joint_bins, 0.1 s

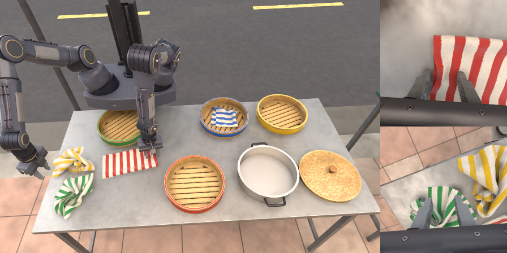R joints 14 45 -4 85 -24 47 -74, 520 -340 880, -1 0 -100, -96 28 1, 36. L joints -23 66 -17 112 -20 7 45, 384 94 753, 1 -3 -100, 16 -99 3, 45. Torso joints 565. Base. Camera 1113 254 1796, -65 3 -76, 7 100 -2

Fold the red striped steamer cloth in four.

128 128 128 128 128 128 128 84 127 127 128 130 128 125 128 93 128 128 128 128
